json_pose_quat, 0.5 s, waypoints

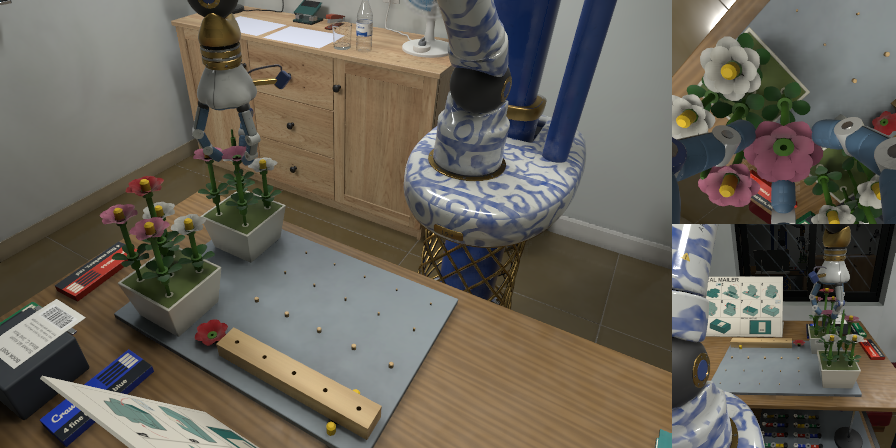R 438 -285 1029, -1 0 -100, 95 30 -1, 44, tips 0 -30 146, 26 15 147, -26 15 147. Base. Camera 968 263 1426, -67 -44 -60, -54 84 -1
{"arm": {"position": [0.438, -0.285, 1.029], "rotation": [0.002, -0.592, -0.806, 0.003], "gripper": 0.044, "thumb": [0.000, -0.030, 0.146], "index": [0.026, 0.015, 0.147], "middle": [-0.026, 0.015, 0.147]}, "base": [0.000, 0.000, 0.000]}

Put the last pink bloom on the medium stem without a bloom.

{"arm": {"position": [0.440, -0.286, 1.026], "rotation": [0.001, -0.592, -0.806, 0.003], "gripper": 0.029, "thumb": [0.000, -0.028, 0.146], "index": [0.024, 0.013, 0.147], "middle": [-0.024, 0.013, 0.146]}}
